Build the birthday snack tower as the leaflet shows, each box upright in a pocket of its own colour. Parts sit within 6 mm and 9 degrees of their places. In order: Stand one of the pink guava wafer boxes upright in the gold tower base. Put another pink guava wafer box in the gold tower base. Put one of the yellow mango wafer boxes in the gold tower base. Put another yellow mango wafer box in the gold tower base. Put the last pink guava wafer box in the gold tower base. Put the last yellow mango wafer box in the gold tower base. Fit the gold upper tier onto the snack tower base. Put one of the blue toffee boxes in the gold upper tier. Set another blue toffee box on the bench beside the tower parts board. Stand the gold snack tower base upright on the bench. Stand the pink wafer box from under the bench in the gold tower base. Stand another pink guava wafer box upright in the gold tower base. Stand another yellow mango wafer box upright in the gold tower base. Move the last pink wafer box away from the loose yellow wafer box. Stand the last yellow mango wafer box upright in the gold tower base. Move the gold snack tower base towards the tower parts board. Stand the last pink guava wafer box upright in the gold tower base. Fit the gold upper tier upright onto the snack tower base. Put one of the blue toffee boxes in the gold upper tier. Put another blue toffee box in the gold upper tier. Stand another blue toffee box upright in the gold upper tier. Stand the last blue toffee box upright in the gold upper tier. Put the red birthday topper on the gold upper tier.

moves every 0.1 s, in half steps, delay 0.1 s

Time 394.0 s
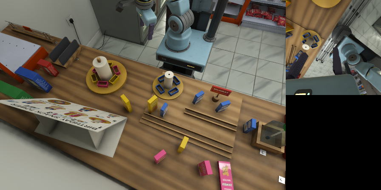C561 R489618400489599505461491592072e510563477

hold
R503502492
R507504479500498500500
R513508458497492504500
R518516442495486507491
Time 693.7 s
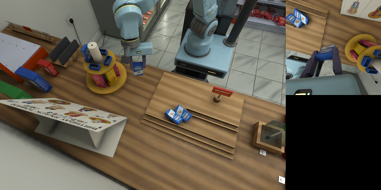C561 R477630355498596471400496493038e541564420

R401470529504522503500
R402476528504520503500
R399480530505522502500
R399484530505522502500
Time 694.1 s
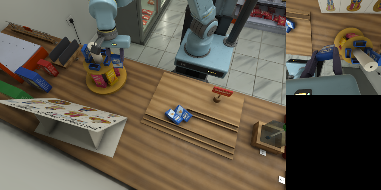C561 R455623361492597475401494509038e530568417

R400492532504518503500
R400500532504516503500
R413516527503510501500
R435528521500506500500
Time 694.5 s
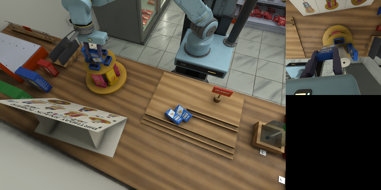C561 R433622368488597480403493522038e515579412

R460530513
R482528504e486508507
R496522500e497500508
R499514503
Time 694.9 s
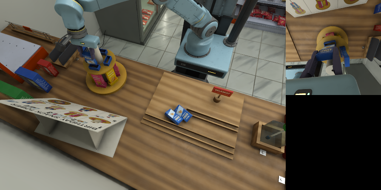C561 R426629370488597480403493524038e507585412

hold
hold
hold
R502506499
R501514497
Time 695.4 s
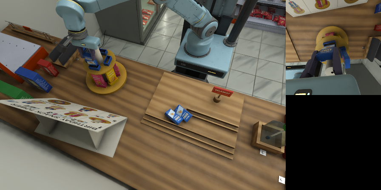C561 R426630370488597480403493524038e507585413

R501512497
R501508497
R503504496
R503506496
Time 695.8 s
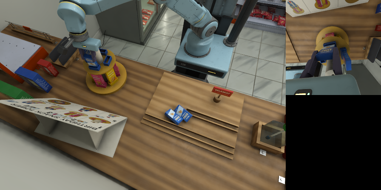C561 R426632370488597480403493524038e507585413

R501510502493500499500
R499510507485500496500
R497514513480500496500
R496518511480500496500
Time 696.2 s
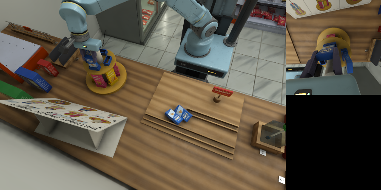C561 R426634370489596473403496524038e507584415

R498512510485500496500
R498508505490498498500
R499506503
R500504500
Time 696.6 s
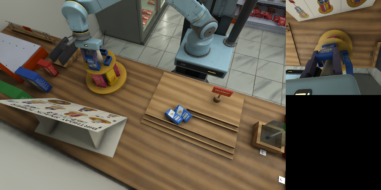C561 R426637372491593463403500524038e507583419

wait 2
R500502500500500500510
R501500502500500500507
hold
R502498499
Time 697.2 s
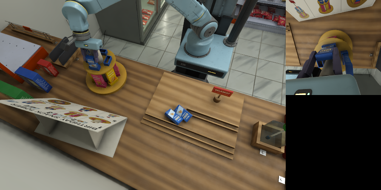C561 R426637372491593463403500524045e507583420

hold
hold
hold
hold
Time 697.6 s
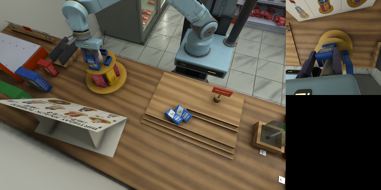C561 R426637372491593463403500524045e507582420

R499488507
R500474513
R504454525
R507442532
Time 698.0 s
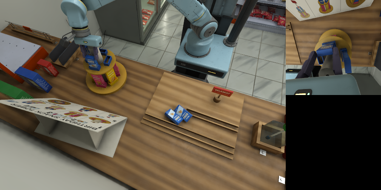C561 R426633374491593463403500523045e507582420

R508438534
R512450523
R523472497
R538490472502496499505
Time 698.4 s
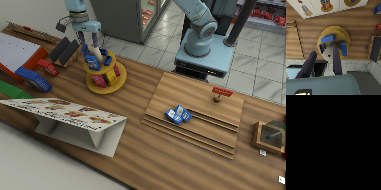C561 R428621380491593463403500524045e510578424

R555504448502490495500
R564512439503486492500
R569518437505480488500
R571522436507474487500
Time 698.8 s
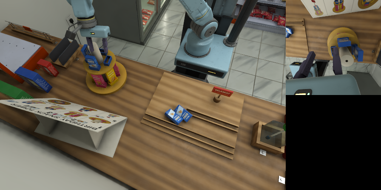C561 R441622369498593464401504516050e516575421

R570526438509472487500e502508477
R573530439508472485500
R570534443508472485500
R571536445511472486500
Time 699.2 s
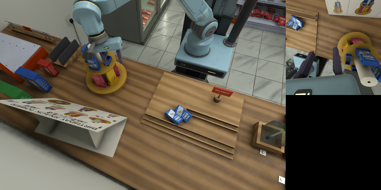C561 R456628356515595471401514496050e517576415

R571540449512474488500
R572542451512474488500
R571544454512474488500
R572548455512472488500
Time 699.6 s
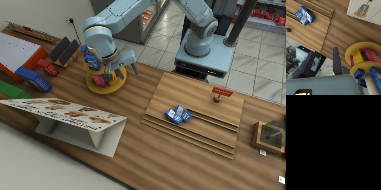C561 R471637345528595484406524478050e518579407

R573548459512472488500
R571550463513474489500
R569550464513474491500
R571552463513474491500
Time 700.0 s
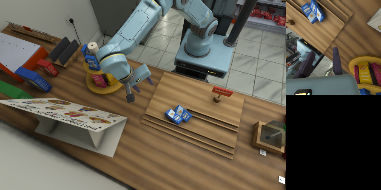C561 R487648336538593499414535462050e520583398

R572550464515476490500e503530456
R572550464515476490500
R571548463514476493500
R573548462514474493500
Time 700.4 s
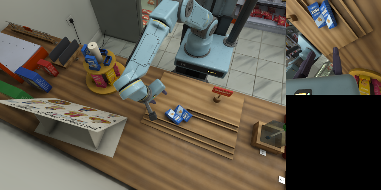C561 R503659328543589517426545451050e521589388

R572546460515476495500
R571546458515476495500
R573544457513482496500
R566540458510488497500
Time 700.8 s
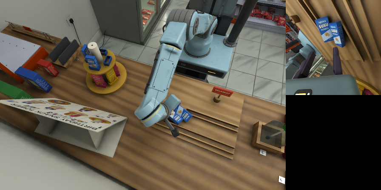C561 R519669319542584535437554444050e526599375

R552530465504492498500
R539522474502496499500
R522512485
R512506492
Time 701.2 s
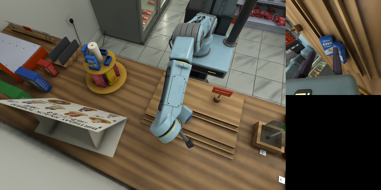C561 R529675312541582540440557443050e531606367

hold
R500500500
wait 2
R504508504
R509516509
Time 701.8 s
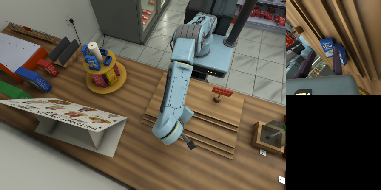C561 R530675312541582540440557443050e532607366

R511522513
R512524514e495492507
R512524516
R513522513
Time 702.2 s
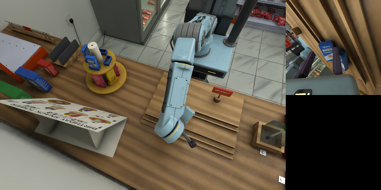C561 R532680314541582540440557443050e531606367

R512518510
R508512507
R505508506
R504504503
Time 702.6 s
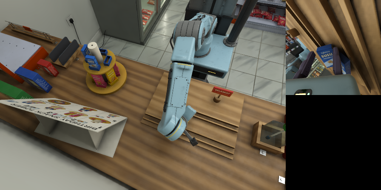C561 R534684317541582540440557443050e531605367

hold
hold
R500500500500500500460
R500500500500500500460
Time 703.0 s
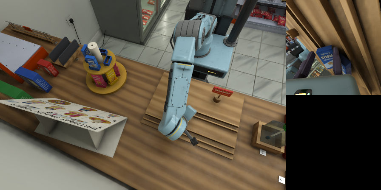C561 R535684317541582540440557443050e532604367

R500500500500500500460
R500500500500500500460
R500500500500500500490
R500500500500500500490
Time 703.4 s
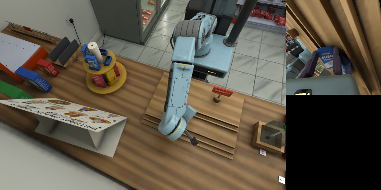C561 R535684317541582540440557443039e532604367

R500500500500500500490
hold
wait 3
R504488503
R507474505
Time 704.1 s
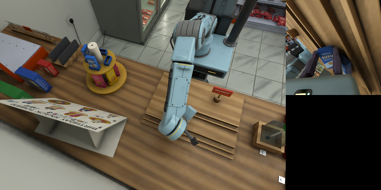C561 R535684317541582540440557443038e532604367

R507454505
R502440504
R496434504
R487436511497502499500
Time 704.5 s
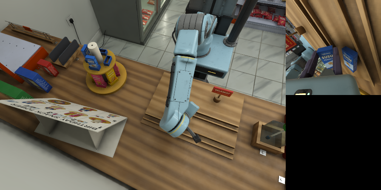C561 R536675318540582540440557443038e533599370

R470438524491506496500
R453442537486510494500
R447452542480514492500
R449460541475516490500e471452577
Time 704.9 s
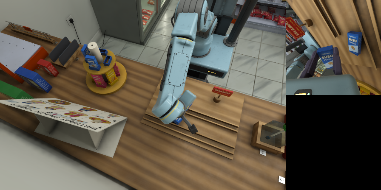C561 R530662323544584532439555442038e532590379

R451464540472518489500e474456578
R451466540471520492500e481460574
R454470538472520494500
R454472538471520492500
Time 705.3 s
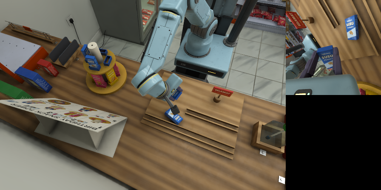C561 R519653332553584509435547440038e527581395

R453472537471520492500
R452472537472522494500
R452472539473522495500
R453472541473522495500
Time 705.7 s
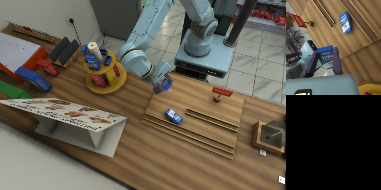C561 R509647340557580482428538442038e525574409

R452472539473522495500
R451472540473522495500
R453472541473522495500
R455472540473522495500
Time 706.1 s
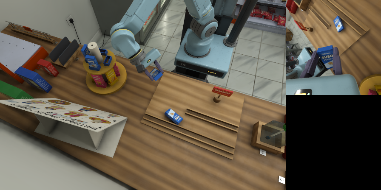C561 R498641349554572457420529448038e526570421

R453474541472522498500
R451474540472524498500
R452474539474524497500
R452472539474524497500
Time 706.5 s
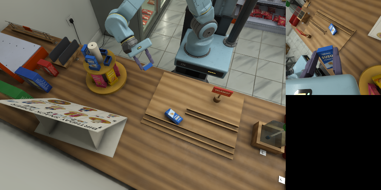C561 R488635358546560434412521458038e526567430

R452472542473524500500
R452474544473524500500
R452476544473524500500e494498537
R450474543473524500500
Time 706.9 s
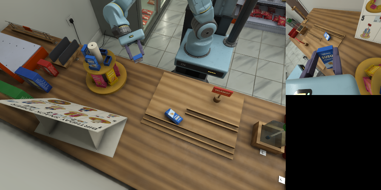C561 R477629367532544416405514471038e527566437

R450476543473524500500
R447476542473524500500
R450476543473524500500
R450478543474524502500
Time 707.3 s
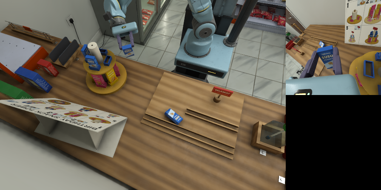C561 R466624376515526405401510487038e525567444

R446480545474524502500
R444482544474524502500
R444484544474524502500
R441488543472524503500
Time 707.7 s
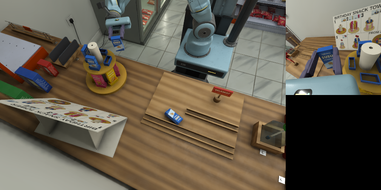C561 R455619386498507400400508503038e522568448

R433496545474524502500
R427506545477522503500
R433522536483516502500
R442536527489510501500
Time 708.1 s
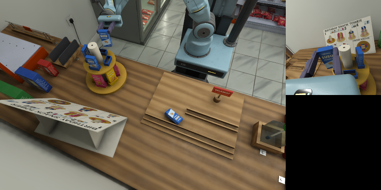C561 R440618395481488403402508519038e514573453

R464540513494506501500
R485534505
R497522499e487514511
R499514498
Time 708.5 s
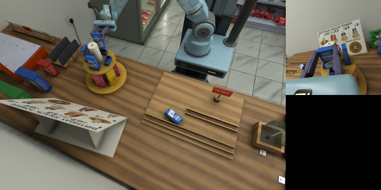C561 R432626399475482405403509523038e505580455

hold
hold
hold
R499506503
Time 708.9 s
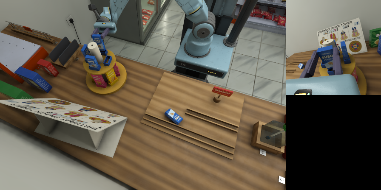C561 R432628399475482405403509523038e504582456

R498512501499500498500
R496510502
R498506501
R498504505
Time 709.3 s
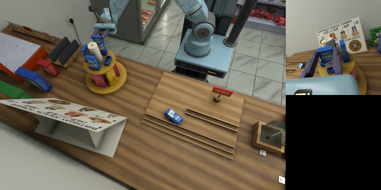C561 R431629399475482405403510523038e503582457

R498504505502500499500
R499508498510500502500
R500510491515500504500
R503512487518500505500
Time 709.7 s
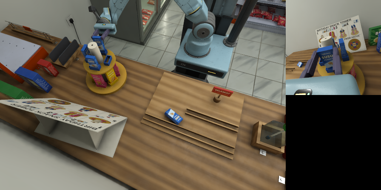C561 R431631399476486404403508524038e503583457

R505516487520500504500
R504514489515500504500
R502508495510500502500
R501506497
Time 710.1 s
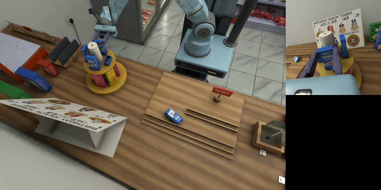C561 R432634397476497403403502524038e505581454

hold
hold
R500502500500500500510
R500502500500500500507
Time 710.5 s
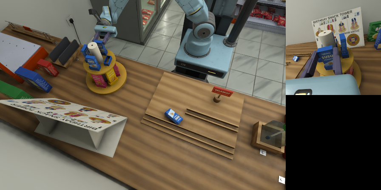C561 R432634397476498403403502524038e505580453

R500500500
hold
hold
hold
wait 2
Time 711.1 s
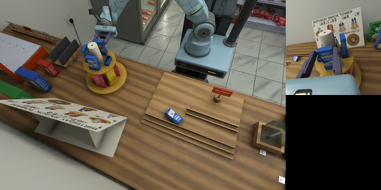C561 R432634397476498403403502524045e505580453

R501488506
R500476513
R503460523
R505452524
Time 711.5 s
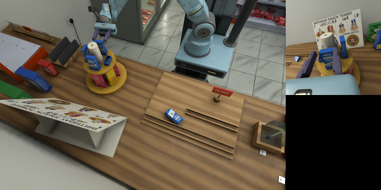C561 R432630399476498403403502524045e506579454

R517462512
R527480491503500501500
R542496463508496498500
R556506446513494496500
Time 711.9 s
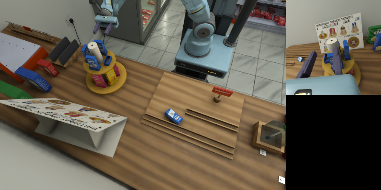C561 R436624399476500403403502524045e513575453

R559516439522492496500
R557520440529488495500
R553520440531486496500
R552520443534486497500
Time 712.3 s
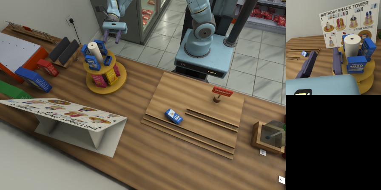C561 R449627386484517403401502517045e521569447

R549522446535486498500
R548522447533486499500
R545522446531486500500
R545522446533488504500
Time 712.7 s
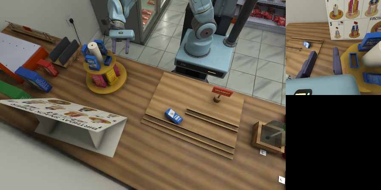C561 R459632374494541409400500507045e528566440

R547524446534486505500
R546524448534486505500
R545526451532488506500
R545526451531488509500
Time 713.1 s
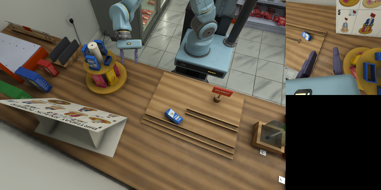C561 R469637363501562422400495496045e533564433

R544528449532486511500
R545528451530486512500
R544528454529488514500
R545528455529488514500
